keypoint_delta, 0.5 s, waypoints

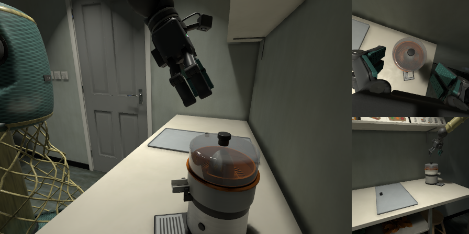R 56 43 329, 50 86 -12, -25 1 -97, 112. Base. Camera 1233, 1 26 96, 100 -2 0

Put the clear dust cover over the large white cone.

R468482509500502504497500495 B500500500
